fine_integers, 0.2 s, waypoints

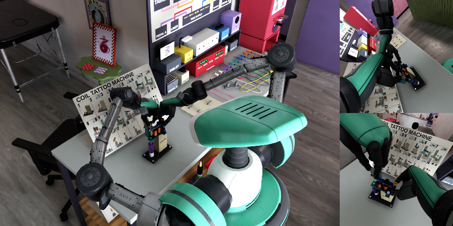R 466 -148 1061, 2 44 -90, 100 4 4, 3, tips 16 34 124, 16 59 126, 7 45 63, -10 43 56, -22 42 51. L 463 -73 1110, -1 -4 -100, 10 99 -4, 3, tips 14 -33 125, 16 -59 126, 6 -44 69, -10 -40 61, -21 -40 55. Base. Camera -223 566 1950, 51 -56 -65, -74 -67 0
46611,-14816,106106,-19334,-20283,-4826,319,1572,3373,12442,1642,5867,12579,687,4517,6256,-1008,4287,5605,-2173,4162,5115,46338,-7330,111029,-1551,-31309,652,326,1440,-3319,12453,1602,-5853,12566,597,-4437,6875,-998,-4022,6082,-2081,-3958,5498,0,0,0

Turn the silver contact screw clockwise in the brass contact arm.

46595,-14785,106156,-19404,-20228,-4962,0,1941,5673,11659,2023,3569,11611,684,4521,6250,-1024,4302,5560,-2112,4085,5116,46295,-7265,111292,-1535,-31268,641,0,1638,-4496,12062,1772,-4732,12175,599,-4444,6483,-996,-4120,5713,-2118,-4077,5233,-3,50,0
